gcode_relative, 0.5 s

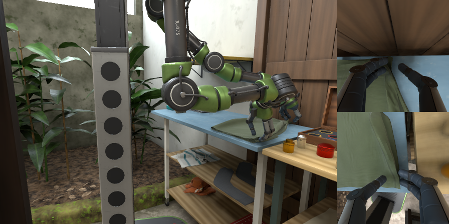R 452 -100 835, 18 27 -95, 33 -92 -20, 26, tips 0 -22 146, 12 21 147, -12 21 147. L 806 142 838, 48 32 -82, 28 -94 -20, 23, tips 0 20 146, 12 -18 147, -12 -21 147. Base. Camera -42 -828 1073, 16 97 -18, 99 -17 0

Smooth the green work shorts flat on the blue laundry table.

T1 G91 G1 X3.4 Y-8.0 Z1.8 A-1.1 B-0.5 C0.5 S26.1
T1 M100 (thumb) 0.0 2.2 -0.1
T1 M100 (index) 0.0 -1.2 -0.2
T2 G91 G1 X2.3 Y-7.8 Z1.2 A-1.1 B-0.5 C0.3 S25.5
T2 M100 (index) 0.0 -1.0 -0.1
